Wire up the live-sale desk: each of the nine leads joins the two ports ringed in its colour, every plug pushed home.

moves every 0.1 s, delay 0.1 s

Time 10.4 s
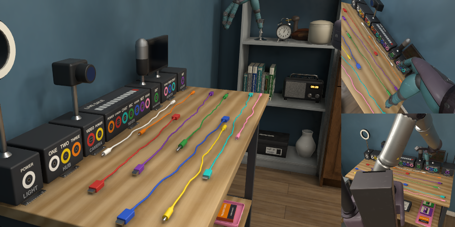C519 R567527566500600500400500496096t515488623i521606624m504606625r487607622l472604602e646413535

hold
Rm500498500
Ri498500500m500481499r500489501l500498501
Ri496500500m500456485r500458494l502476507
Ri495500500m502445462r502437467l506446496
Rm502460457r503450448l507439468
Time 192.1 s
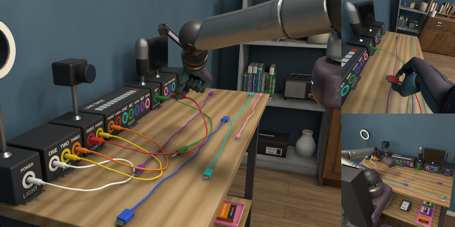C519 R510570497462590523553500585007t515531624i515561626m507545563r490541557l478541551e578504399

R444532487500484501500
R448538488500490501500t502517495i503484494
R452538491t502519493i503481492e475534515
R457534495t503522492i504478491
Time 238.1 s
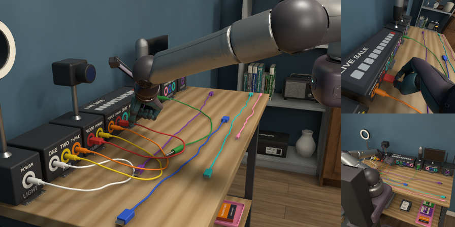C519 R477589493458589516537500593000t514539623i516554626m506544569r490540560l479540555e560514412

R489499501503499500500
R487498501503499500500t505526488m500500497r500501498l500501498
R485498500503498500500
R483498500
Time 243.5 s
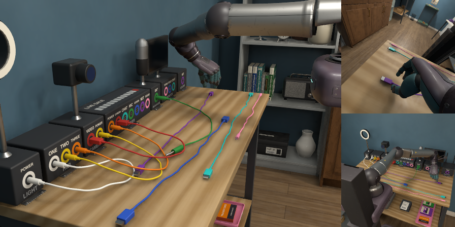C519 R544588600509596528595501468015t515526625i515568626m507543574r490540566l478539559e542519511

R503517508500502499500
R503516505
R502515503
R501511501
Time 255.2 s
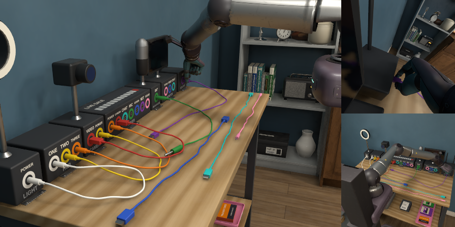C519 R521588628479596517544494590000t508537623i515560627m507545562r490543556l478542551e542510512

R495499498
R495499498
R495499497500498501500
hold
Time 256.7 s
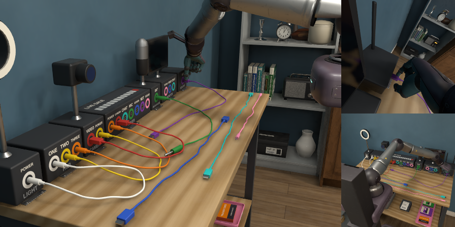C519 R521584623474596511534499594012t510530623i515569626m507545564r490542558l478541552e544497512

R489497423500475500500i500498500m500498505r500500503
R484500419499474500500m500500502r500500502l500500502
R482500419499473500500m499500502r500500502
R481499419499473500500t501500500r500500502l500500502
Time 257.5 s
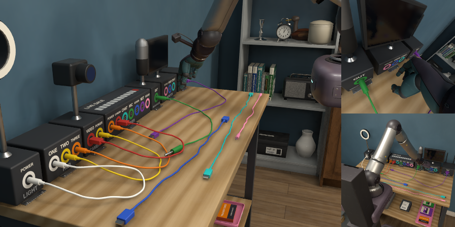C519 R513582571473596495478499598013t515527624i515568625m506542573r490541565l478539559e564459510

R482500420499473501500m500501501
R482500419499473500500
R482501420499474500500
R482501419499474500500
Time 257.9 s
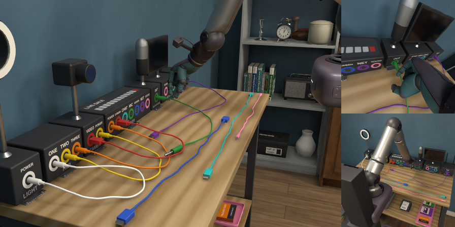C519 R506582544475596486449499586014t515527624i515568625m506543574r490540566l478539560e569454510

R482502420499474501500
R482502420499474501500
R484504426499476500500
R485506436499479500500
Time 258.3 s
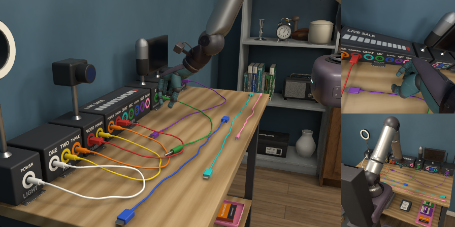C519 R500583517480596479426499567014t515527624i515568625m506543574r490540566l478539560e568454507

R489509451499483500500
R493513467499487500500
R496512481499491501500
R499509491
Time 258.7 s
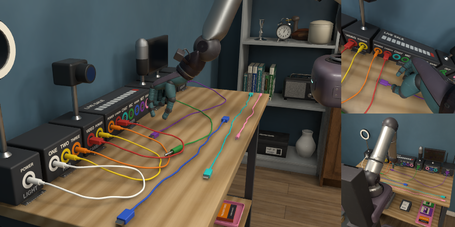C519 R496586498486596475413500550014t515527624i515568625m506543574r490540566l478539560e564456505

hold
R501501500500500500500
hold
hold
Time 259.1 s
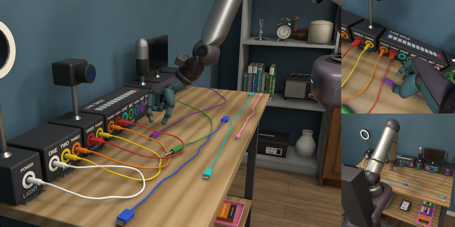C519 R495588496486596474411500546014t515527624i515568625m506543574r490540566l478539560e562459507

R500506497
R498514494
R497520493
R497521495500501500500
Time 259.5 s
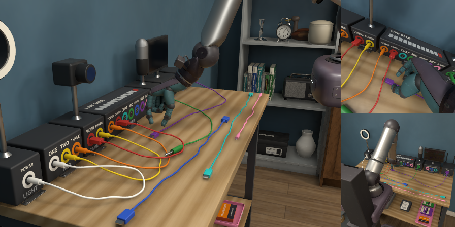C519 R495590495486596474411500546014t515527624i515568625m506543574r490540566l478539560e561460507

R499518497
R501514499
hold
R501503500
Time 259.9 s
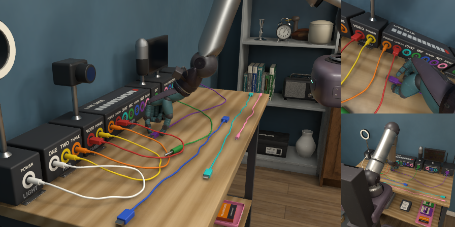C519 R494596494486596474412500547014t515527624i515568625m506543574r490540566l478539560e556466507

Rt500501500i500499500
Rt500508498i501492498m500500499r500500499l501500499
Rt501515496i502485496m500500497r500500497l501500497
Rt501518495i502484495
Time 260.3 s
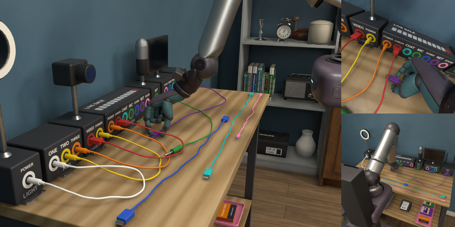C519 R494597494486596474412500547013t515527624i515566625m506543574r490540566l479539559e556466507

Rt501514496i502488496m500500497r500500497l501500497
Rt502521492i504481492m500500497r500500497l500500498
Rm500500497r500500497l500500498
Rt502522491i503479491m500500497r500500497l500500498
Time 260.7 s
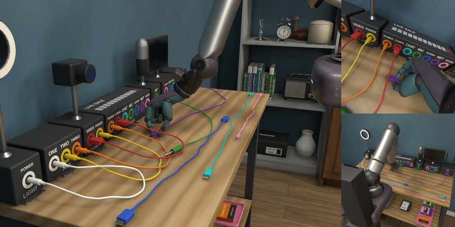C519 R494597494486596474412500547002t516534623i517559623m506543570r490540562l479539556e556466507

Rt502521492m500500497r500500497l500501498
Rm500500497l500501498
R501499500m500500497r500501498l500501498
hold
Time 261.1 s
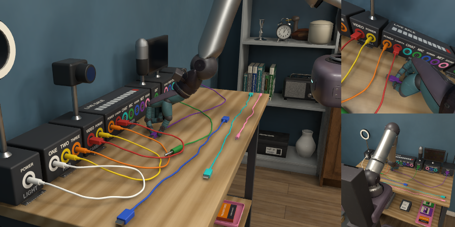C519 R494597494486596474412500547001t516535623i516559623m506543566r490540558l479540553e556466507

R502498501
R503496503t502514495i502486495m500501499r499501499l500501499
R505493507t501506498i501493498
R507490511m500501499
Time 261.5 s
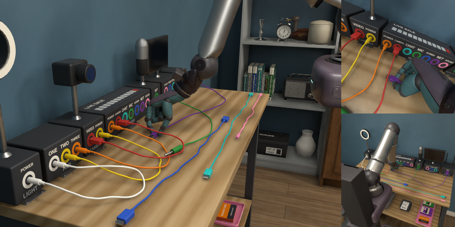C519 R494597494486596474412500547002t516535623i516559624m506544564r490541557l478541552e556466507

R509485515m500501499r500502499
R510480515t501509498i501491497
R511478516500505500500
R512480515500514500500
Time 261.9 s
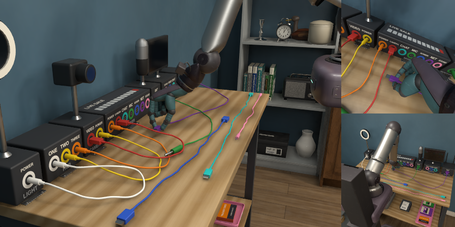C519 R496593498486596474412500547004t516534623i516559624m507545562r490543556l478542551e561462510

R514483518500526500500
R517486521500537500500
R518489527500544500500t501512496i502488496e491486442
R517492531500548500500t501515495i502485495e489492440
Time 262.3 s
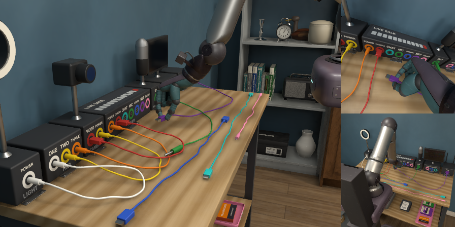C519 R500587503482596477422500562003t516534623i516559624m507545562r490543556l478542551e563455501

R511495533501547500500t502517494i503483494e485501437
R504498531501543500500t502520492i503481492
R497499528501539500500t503524490i505477489e484512466
R491502527501540500500e485516498
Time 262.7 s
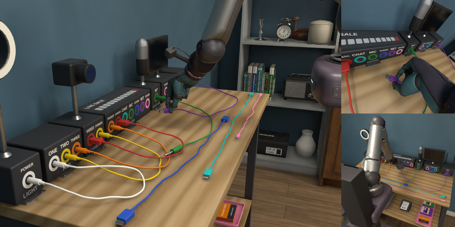C519 R504585515472596491470500595003t516535623i516559624m507545562r490543556l478542551e559454482

R487505528500543500500
R487508525499541499500t502519493i503482493
R487507518499535499500t502516495i503485495
R485506513499523499500t501513496i502487496
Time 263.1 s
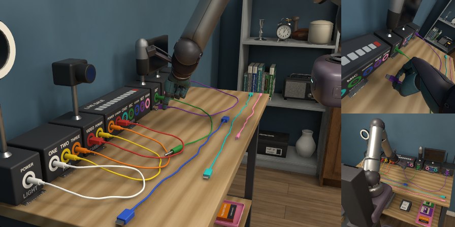C519 R500586525470595505516500599002t516535623i516559624m507545562r490543556l478542551e553460483

R484505511t501510497i502489496
R487504509500505500500t501509497
Ri502490496
hold
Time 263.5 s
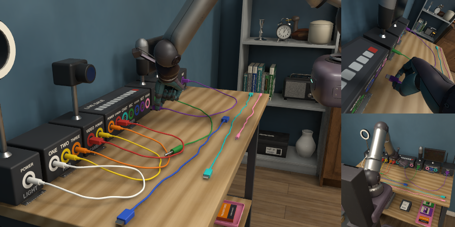C519 R494588529473596510536500593003t516534624i516559625m507545562r490543556l478542551e550466487

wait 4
R501499501
hold
hold
R497499502500503501500
R494500503500505502500
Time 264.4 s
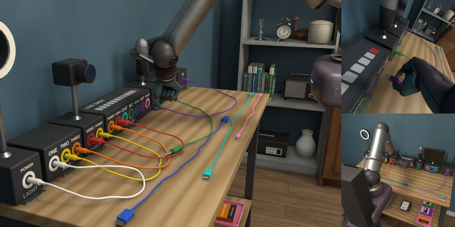C519 R494588530473596511536500593003t516534623i516559624m507545562r490543556l478542551e549467488

R492500504
R492500504500503501500
R493499504
R495499503
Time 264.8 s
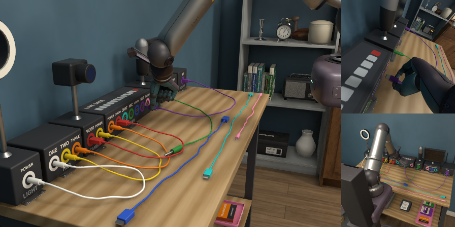C519 R491588531472595512540500592003t516534623i516559624m507545562r490543556l478542551e548469488

R495499503
R496499502
R496499502
R496499502
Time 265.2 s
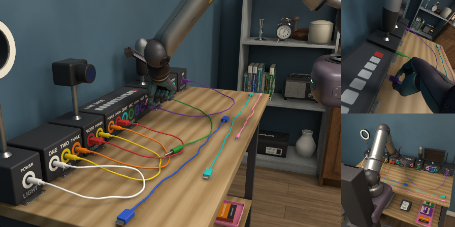C519 R489588531472595512541500591003t516534623i516559624m507545562r490543556l478542551e547470489

hold
hold
Rt503512496i501487496
Rt504515495i502485495
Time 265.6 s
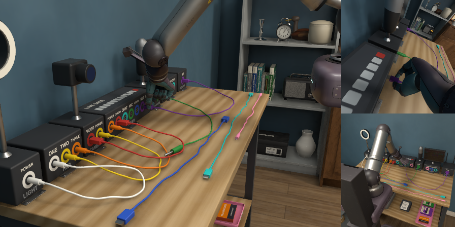C519 R488588532472595512541500591003t515534623i516559624m507545562r490543556l478542551e547471490

Rt504518494i503482493
Rt505521492i504480491
R499499501t506529487i506472486
R497499501t506530486i506471485
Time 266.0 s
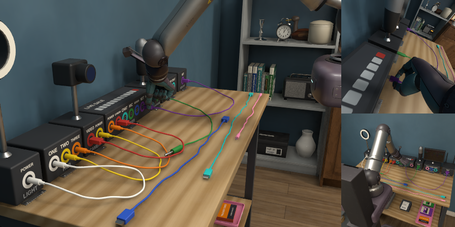C519 R488588532472595512541500591002t515535623i516559624m507545562r490543556l478542551e547471490

R495499500501500500500t505531485i505470484
R494499501502500500500i506470485
R493499501502500500500
R493500501502500500500
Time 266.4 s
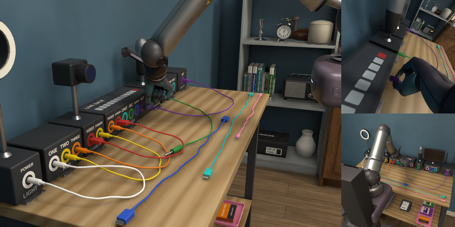C519 R487588532473595513541499591001t515536623i516559624m507545562r490543556l478542551e547472490

R492499501502500500500
R491499501502500500500t507529486i506468483
R491499501502500500500
R491499501
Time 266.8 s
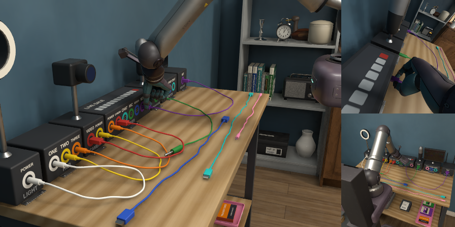C519 R485588532474595515542497591001t514537623i516560625m507545562r490543556l478542551e546473489

R489499501501499501500
R488499501501499501500
R488499501499499502500t507529486i506469484
R489499501495499503500
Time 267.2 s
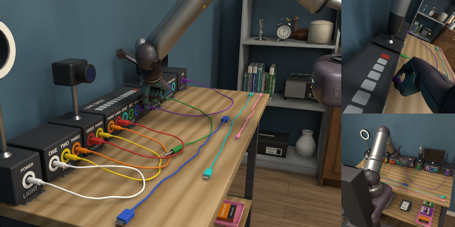C519 R485588532475595517542495591000t511537622i516560625m507545562r490543556l478542551e545475489

R492499502493499504500
R496499501495499503500
R498499501498498502500
hold
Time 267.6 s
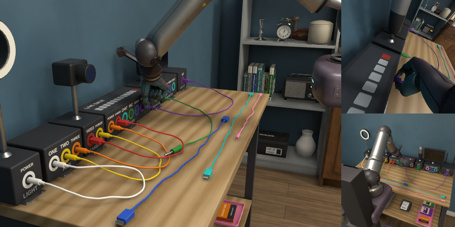C519 R484588533473595513542500591000t509538622i516561625m507545562r490543556l478542551e546474491

hold
hold
R498499500t507522491i505475489
R500498499500500501500t502508498i501491498
R504493497500505501500t500499500i500501500
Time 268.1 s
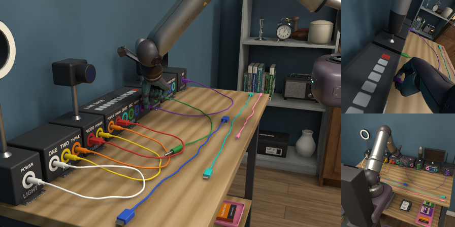C519 R484588533472595512541501591001t509537622i515561625m507545562r490543556l478542551e546473491

R510486495500512500500t500497500i500503500e502494493
R523480491500522500500t500495500i500504500
R537478489500529500500t503489501i500507499m500499505r500498504l501498502
R551485488500536500500t504491502i499505500m500499504r500499503l501498505
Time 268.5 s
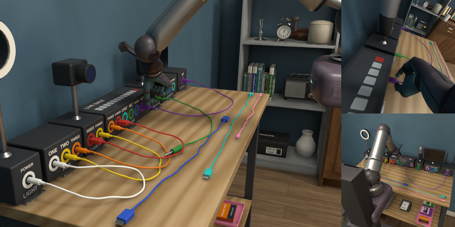C519 R488584531474595516555501583007t509533622i515565625m507545562r490543556l478542551e547471490

R559493489500540500500t505494501i500503500m500499508r500498507l500499504
R564499489500543499500t503497501m500499507r500500504l500499503
R566501489499544499500m500498504r500500504l500500502e506493506
R567502490499544499500m500500502r500500502e508493516
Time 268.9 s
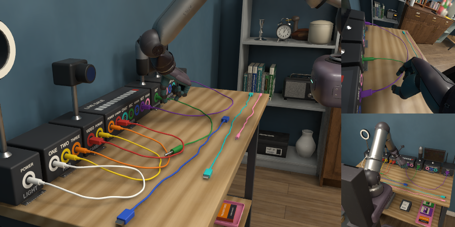C519 R507581527483595526586501551017t514525624i515570625m507543571r490541563l478539556e550467489

R567502490499544499500m500500502r500500502l500500502e513493531
R567503491499544499500r500500502e519494546
R566504491499543499500m500501502l500500502e524496554
R559506492499539499500r500499501e526499554
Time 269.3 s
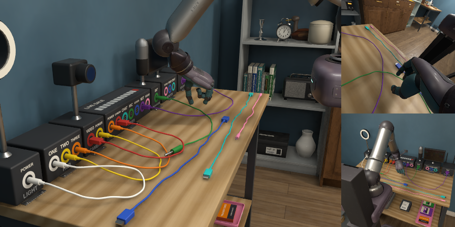C519 R530582524498595530600501503017t514524624i515570625m507543573r490541565l478539558e554464497

R550508493499534499500l501500501e524504550
R535512495500527500500e518510543
R522515497500520500500e512514535
R511512498500512500500e506513523
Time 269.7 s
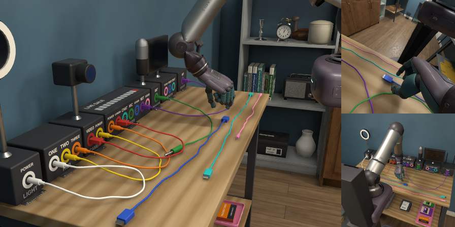C519 R545585522510595528594501466018t514524624i515570625m507544574r490540566l479539559e562464514

hold
R502502500
hold
hold
R502505503499500500500e501507509
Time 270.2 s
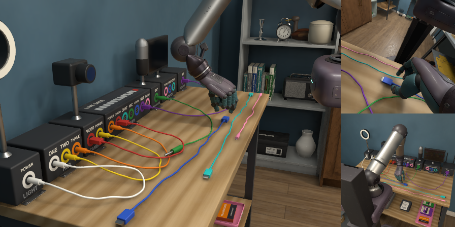C519 R547588522512595528591501459018t514524624i515570625m507544574r490540566l479539559e563467519

R503510506499501500500e503512516
R504515508e502516518
R504517508499501500500e499516513
R503516506
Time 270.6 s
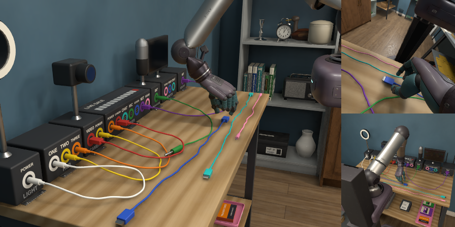C519 R548591523512596527591500458018t514524624i515570625m507544574r490540566l479539559e564470523

R502514503
R502511501
R501509500
hold
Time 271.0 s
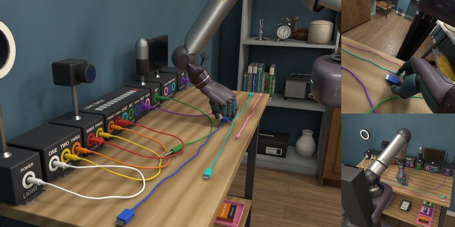C519 R548596525512596526591500458018t514524624i515570625m507544574r490540566l479539559e563474525

hold
hold
R501501500t500505500i499496500
hold
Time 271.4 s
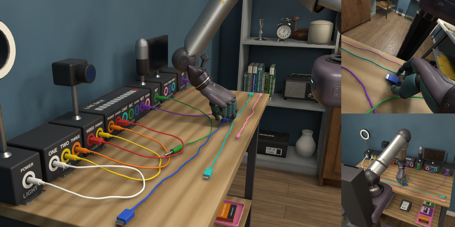C519 R548597524512596526591500458017t515524624i516570625m507544574r490540566l479539559e562475525

R501500500i500495500
Rt500505500i500495500
Rt500505500i501495500
R502499500t500505500i501495500
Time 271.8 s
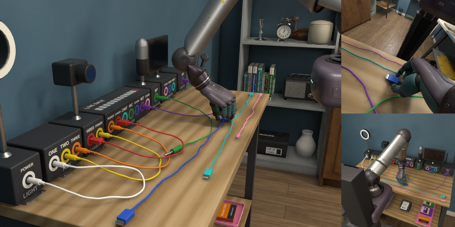C519 R548597525512596526591500458011t515528625i515564625m507544574r490540566l479539559e563475525

Rt500506500i501495500
Rt500506499i500495499
R501498500t501516495i502486495m500500497r500500498l500500498
R501495500t502524490i504477490r500500497
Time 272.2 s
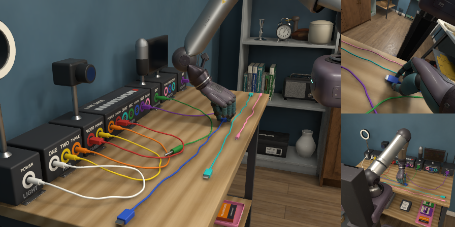C519 R548596525512596526591500458007t515530625i515561626m507544574r490540566l479539559e563475525

R501491500t502516494i503485494m500500497r500500497l501500497
R501487500t501511496i501489496m500500497r500500497
R502481502i501489496m500500497r500500497l501501498
R504476507m500500497r500500497l500500498
